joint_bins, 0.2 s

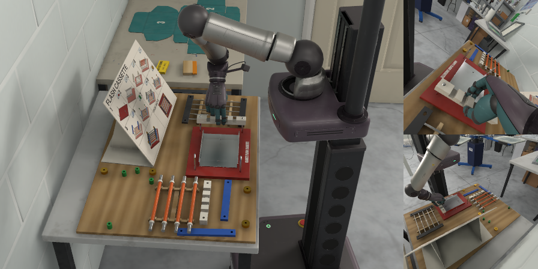R joints 17 75 -45 105 -106 -81 -8, 286 -202 87, -3 3 -100, 18 98 2, 18, tips 15 29 124, 24 63 126, 6 63 125, -10 43 56, -22 42 51. Torso joints 797. Base. Camera 482 1424 1345, -6 -77 -63, -100 9 -1

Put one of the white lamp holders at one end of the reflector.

129 130 129 127 129 129 128 10 128 128 128 128 128 128 128 128 128 128 128 128 128 128 128 128 128 128 128
